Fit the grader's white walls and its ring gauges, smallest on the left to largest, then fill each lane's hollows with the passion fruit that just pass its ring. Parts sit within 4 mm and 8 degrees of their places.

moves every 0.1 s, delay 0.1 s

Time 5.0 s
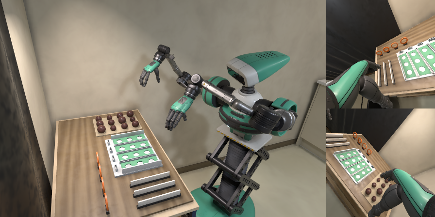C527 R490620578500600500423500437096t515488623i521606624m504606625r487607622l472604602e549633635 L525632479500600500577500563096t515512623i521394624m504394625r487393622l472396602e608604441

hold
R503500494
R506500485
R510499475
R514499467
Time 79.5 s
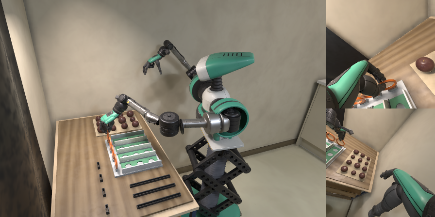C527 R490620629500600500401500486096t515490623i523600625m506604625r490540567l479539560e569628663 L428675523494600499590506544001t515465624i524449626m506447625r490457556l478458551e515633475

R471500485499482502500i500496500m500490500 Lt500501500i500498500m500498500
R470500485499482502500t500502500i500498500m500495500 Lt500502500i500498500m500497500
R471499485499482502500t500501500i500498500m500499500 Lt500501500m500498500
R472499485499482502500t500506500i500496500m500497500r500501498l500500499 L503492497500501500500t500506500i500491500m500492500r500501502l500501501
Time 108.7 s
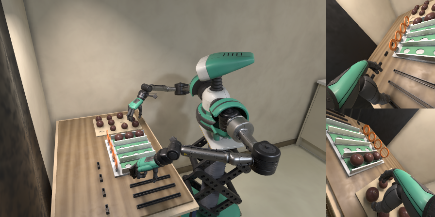C527 R464686576494600494433491426063t515508624i524585625m507586625r490540566l479539560e545658649 L489672429490599502597511478070t514496625i524410626m507411625r490460566l479461559e600626408

R500521500t500504500i500495500m500496500r500499500l501500500
R500517499t500504500i500495500m500495500r500500501
R500510500t500504500i500495500m500495500r500500501l500500501
Ri500495500m500495500
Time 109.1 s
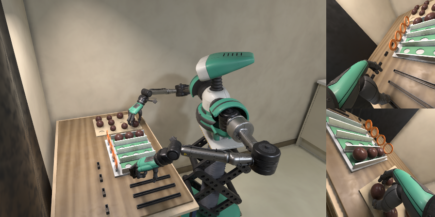C527 R464694576494600494433491426052t515513624i524580625m507581625r490540566l479539559e547660649 L489672429490599502597511478070t514496625i524410626m507411625r490460566l479461559e600626408

Rt500504500i500495500m500495500
Rt500499500i500499500m500495500
Ri500501500m500495500
Rt500502500i500499500m500499500
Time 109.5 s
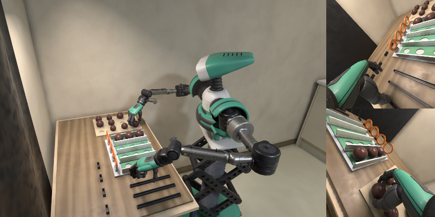C527 R464694576494600494433491426047t515514625i524576625m506576625r490540566l478539560e547660649 L489672429490599502597511478070t514496625i524410626m507411625r490460566l479461559e600626408

Rt500509499i499496499m500499499r500500499l501500499
Rt501514498i499494499m500498499r500500497l501500497
R501497499m500496499
R502487494i500494500m500494499r500500497l501500497
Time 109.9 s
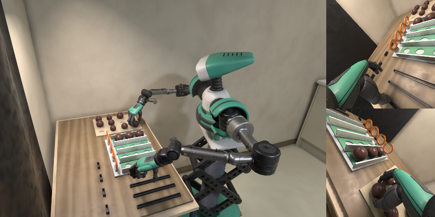C527 R464694576494600494433491426044t515517624i524576625m506576625r490540564l479539558e547660649 L489672429490599502597511478070t514496625i524410626m507411625r490460566l479461559e600626408

R504476488i500493500r500500497l501500497
R508467477500500499500
R512462467r500500497l500500498
R514466459i499494499r500500497l500500498
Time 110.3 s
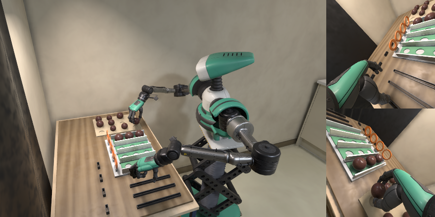C527 R466683568495600494433492426043t515517624i524575626m507575625r490540561l480539555e543660647 L489672429490599502597511478070t514496625i524410626m507411625r490460566l479461559e600626408

R515473455
R516483451
R517493449499500500500t501511499r500501498l500501499
R517502450
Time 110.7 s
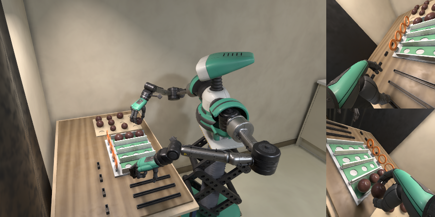C527 R473673548495600494433492426043t515517624i524575626m507575625r490540558l479539553e531663637 L489672429490599502597511478070t514496625i524410626m507411625r490460566l479461559e600626408

R517508453
R515515457r499501499l500501499
R513521463
R510525473
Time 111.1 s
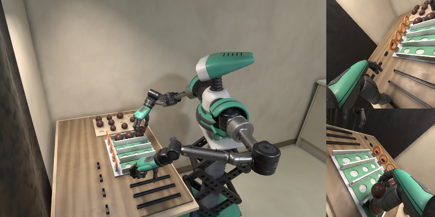C527 R478677530495600493433492426043t515517624i524574626m507575625r490541557l479540552e524668623 L489672429490599502597511478070t514496625i524410626m507411625r490460566l479461559e600626408

R507525482r500502499l500501499
R503524491
R501522498t500508499i500496499m500496499r500501500
R500514501t500503500i500499500m500499500r500499500l500500501
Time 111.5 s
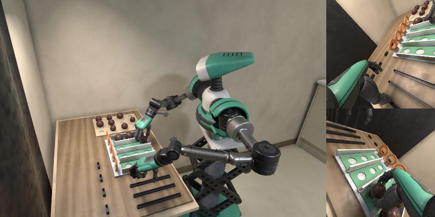C527 R481688521495600493433492426043t515517624i524574626m507575625r490543556l478542551e525673618 L489672429490599502597511478070t514496625i524410626m507411625r490460566l479461559e600626408

R500506501t500499500i500501500m500501500l500499501
R500501500t500499500i500501500r500499500
Rt500498500i500502500m500502500
Rt500498500i500502500m500503500
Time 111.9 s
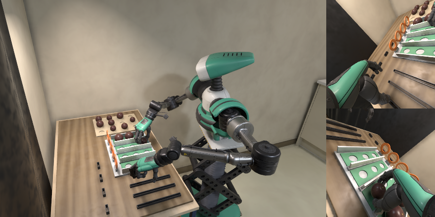C527 R481692522495600493433491426046t515515625i524576626m507576625r490541556l478541551e527675618 L489672429490599502597511478070t514496625i524410626m507411625r490460566l479461559e600626408

Rt500496500i500505500m500505500r500500502l501500501
Rt500497500l501499504
Rt500499500r500499505l501499503
R499494501t500497500i500504500m500504500l501498503
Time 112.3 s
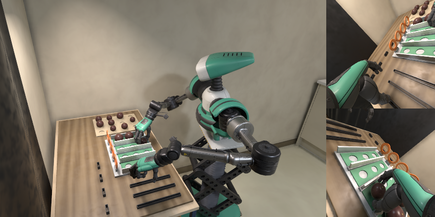C527 R481692522495600493433491426054t515512625i524581626m507581625r490541558l478540554e527675618 L489672429490599502597511478070t514496625i524410626m507411625r490460566l479461559e600626408

R498483503t500495500i500506500m500505500l500499504
R493474512r500500502
R485471525r500500502l500501503
R478476536r500500502l501500502
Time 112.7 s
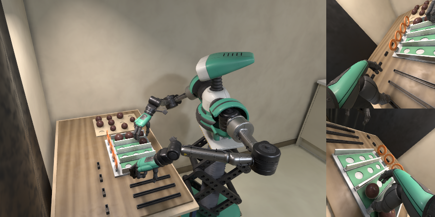C527 R479684525494600493433491426064t515508625i524586626m507586625r490540562l478539558e525672619 L489672429490599502597511478070t514496625i524410626m507411625r490460566l479461559e600626408

R475485542r500500502
R473493545r500500502
R472497545r500500502
R472500545
